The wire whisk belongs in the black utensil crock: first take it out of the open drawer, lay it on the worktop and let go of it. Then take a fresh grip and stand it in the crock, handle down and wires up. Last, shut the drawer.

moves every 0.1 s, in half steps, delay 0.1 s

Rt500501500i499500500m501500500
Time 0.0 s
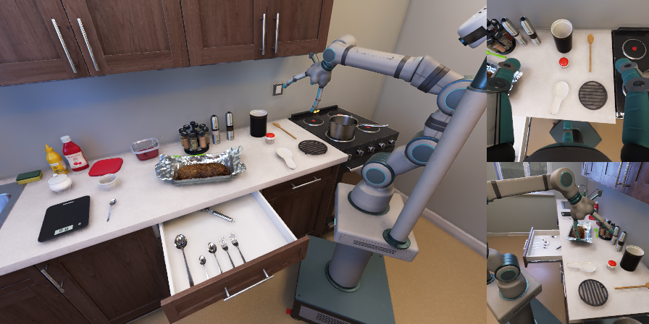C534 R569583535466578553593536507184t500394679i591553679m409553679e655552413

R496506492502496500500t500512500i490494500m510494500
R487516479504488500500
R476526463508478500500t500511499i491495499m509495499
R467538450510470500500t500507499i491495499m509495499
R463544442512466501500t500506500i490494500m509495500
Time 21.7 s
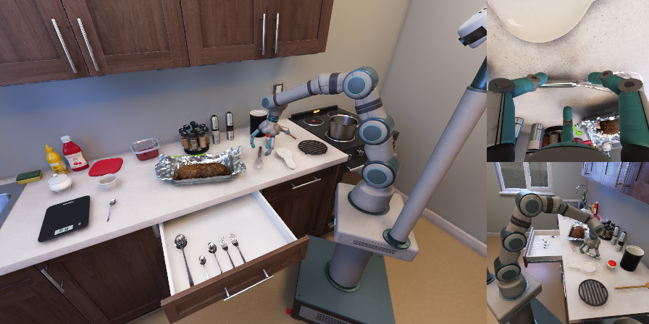C534 R518663531470595496441479422089t500446678i547527679m452527679e602553461

R508486412507498528500
R508492410507498528500
R506494416505498524500
R507496430503498522500
R505498448503498516500
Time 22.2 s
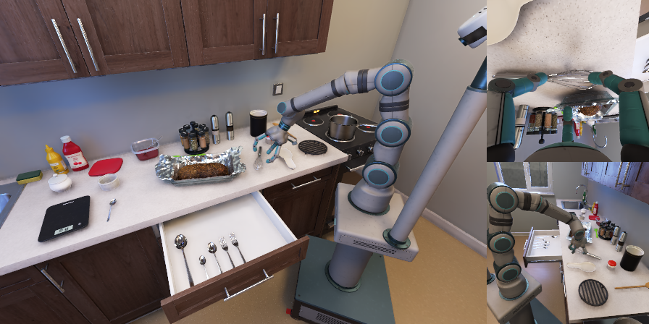C534 R519659508448586502449471419089t500445678i547527679m452527679e620545444

R502498466502498510500
R501498482500498506500
hold
hold
hold
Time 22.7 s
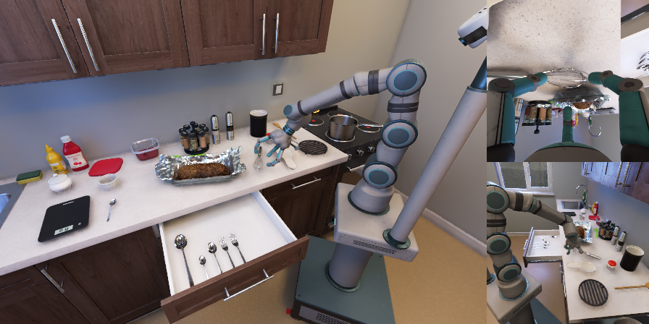C534 R520659502442581503452468418090t500445678i547527679m452527679e627545439

R494514500t500501500i497499500m503499500
R488526499498502498500t500506499i491495498m509495498
R484536499t500503500i496498500m504498500
R484536499500502500500t500508499i490494498m510494498
R486534499500502500500t500498501i504503501m496502501
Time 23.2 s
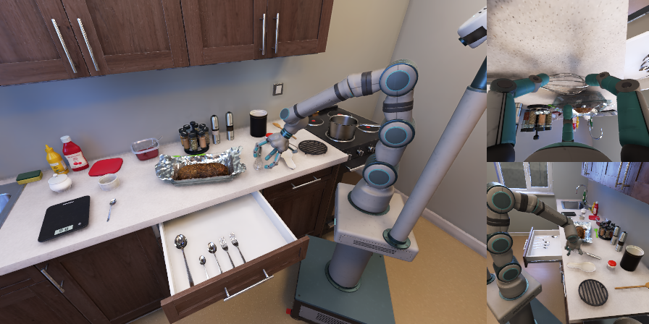C534 R517665502443582502451468419078t500449678i542524678m458524678e622545442

R488526499t500499501i501501501m499501501
R492516500t500499501
Rt500504501i497498501m503498501
R498502500t500505500
Rt500505500i496497500m504497500
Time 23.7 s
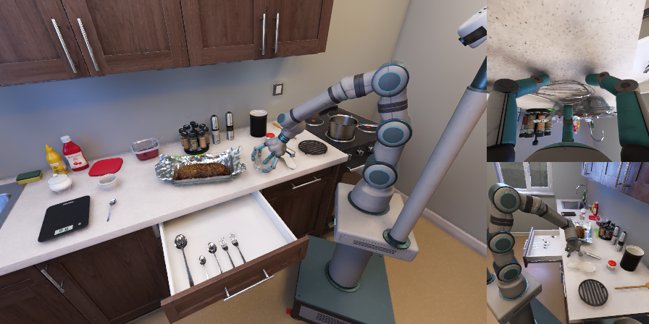C534 R515670502443582503450468419074t500453679i540523679m459523679e617546445

R498504500t500506500i495497500m505497500
R498504500t500502499i497498499m503498499
R498506500t500506498i491495497m509495497
R498508500t500507497i489494496m512494496
R500508498t500511496i486492494m516491494
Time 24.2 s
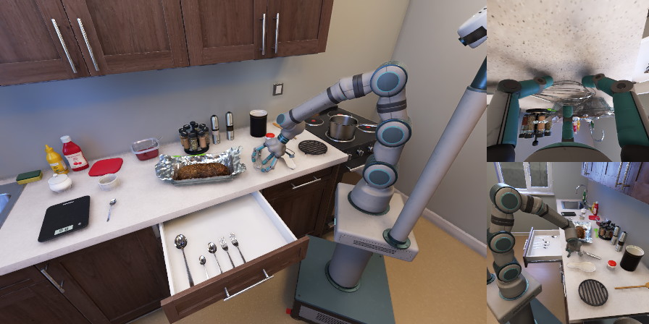C534 R514671502443582503450468419062t500459678i534519678m463521678e617547445

R502508498t500510497i486493495m518490493
R502508500i488496496m519489493
Ri490499497m519490493
Ri490500497m518490493
Ri490501497m518489493
R500508498
Rt500505498i490502497
hold
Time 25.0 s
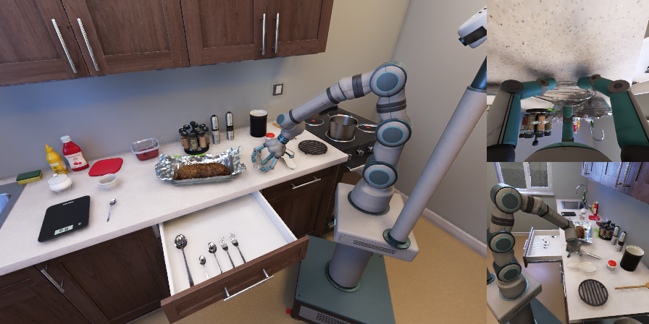C534 R514671502442582503451468419055t500464676i530514675m462521678e616547445

Ri489503497
hold
Ri489503498m518488493
R500504498498502500500i489503498
R496494500492504506500i489504498
R492480504487506513500
R490462508481510519500m522488491
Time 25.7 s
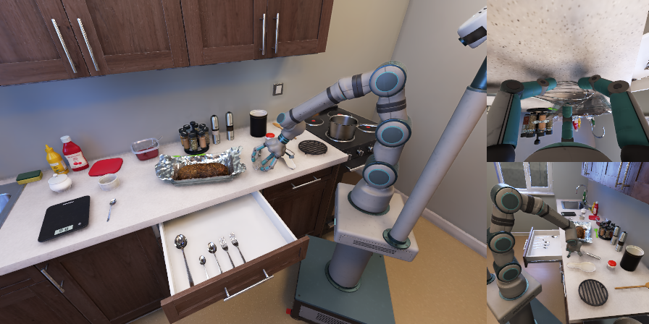C534 R513670502440580501450463421054t500465676i529516676m462520678e617547446

R489452511479512525500t500504499
R489450515477512527500m521488491
R493450516477512527500m520490492
R497450518477512527500t499503499
R499452520477512527500m521490492
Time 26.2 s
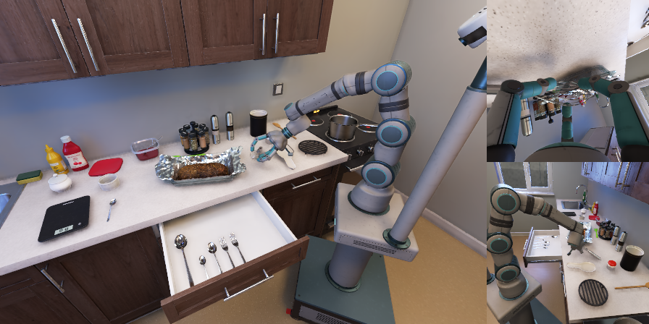C534 R510657505423563495453438437054t500465676i529516676m462520678e620547447

R501454524477512527500m521490491
R503456524477510527500t499503499i489503497
R507458526477510527500t499503499
R509458528477512527500t499503499
R509458530479514527500t499503499m521491492
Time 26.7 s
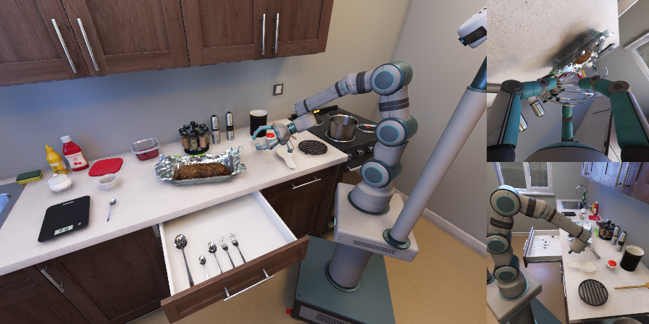C534 R510644512409540493466416458054t500465676i529516676m462519678e621547450

R510456532479514525500t499503499
R504448540479518523500t499503499
R492436548481522519500
R481428553485526513500
R471422553488528505500t499502500i490503497m522491492
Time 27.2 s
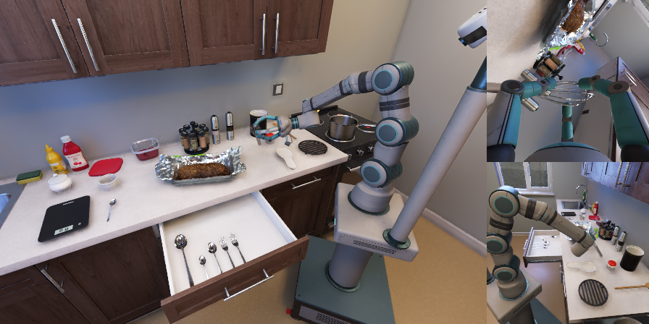C534 R510628523402520504479404481054t500465676i529517676m462519678e623548452

R465422556492528500500t499502500
R463422558494528498500t499502499m522492491
R463424560492528496500t499503499
R465422562492528496500t499503499m522492491
R465426564494528496500t499502499
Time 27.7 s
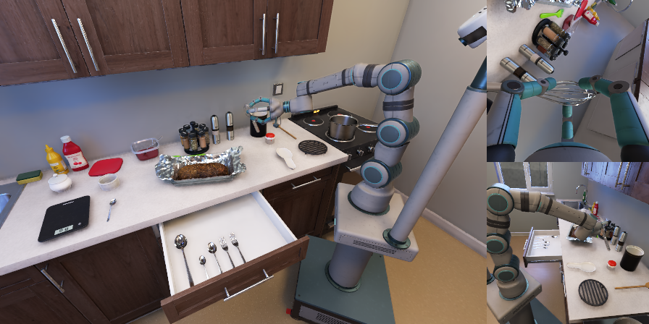C534 R501607540406522527476403495055t500465676i529517677m463520678e625546446

R467428564494528496500t499502499
R473438559494524496500t499502499
R477448553496522496500t499502499
R478458551496520496500t499502499
R482466551498518498500t499502499
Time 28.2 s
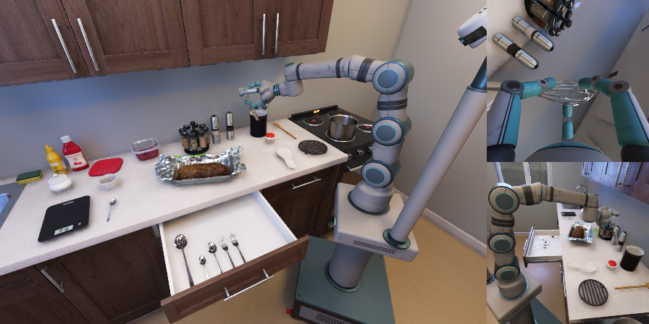C534 R493591557415527545473404507055t500464676i530517677m463520678e621545447

R486476551498516498500t499502499m522492491
R486482549498514498500t499502499
R485482553498514498500t499502499
R485490563498516498500t499502500
R485494571498516498500t499502500
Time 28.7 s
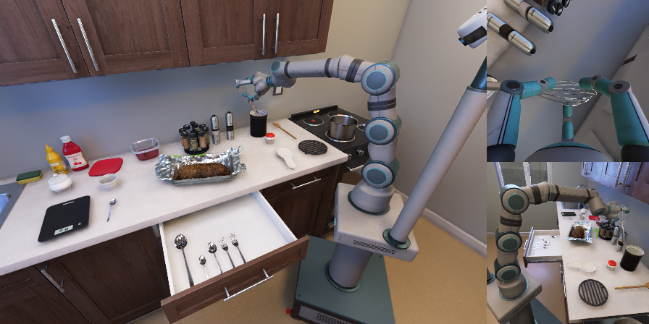C534 R489585572422531555473405515055t500464676i530517677m464520678e613547452

R486500581498516498500t499502499i488502496
R486504591498518498500t499503499
R488506587498516500500t499502499
R491506569498512500500t499502499
R498504544500508500500t499502499
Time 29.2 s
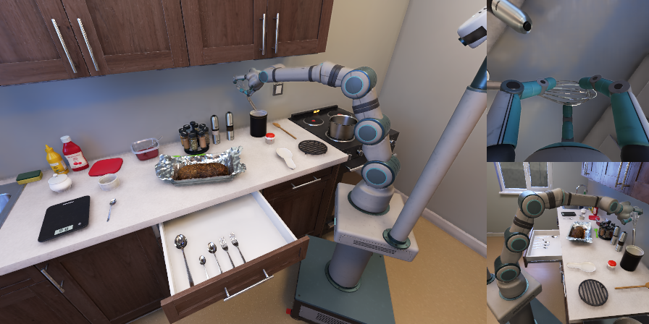C534 R485585596432534565474406523055t500464676i530517677m464520677e600555466

R501502520502504500500t499502499
R502498506502502500500t499502499m522492491
hold
Rt499502500
R508504508498502502500t499502500
